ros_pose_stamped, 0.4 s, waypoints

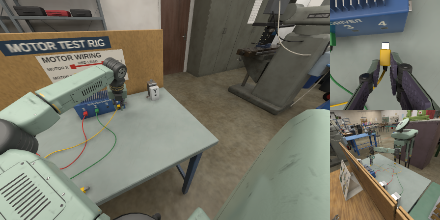R 795 -160 959, 34 6 -94, -24 -96 -15, 17. Base. Camera 224 -53 1340, 62 -48 -62, -61 -79 0
pose: {position: {x: 0.7952, y: -0.1597, z: 0.9593}, orientation: {x: -0.975, y: 0.133, z: -0.168, w: 0.053}}
gripper: {position: 0.0171}
base: {forward: 0.0000, left: 0.0000, turn_left: 0.000}

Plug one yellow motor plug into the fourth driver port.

pose: {position: {x: 0.8062, y: -0.1606, z: 0.9509}, orientation: {x: -0.976, y: 0.109, z: -0.175, w: 0.068}}
gripper: {position: 0.0000}
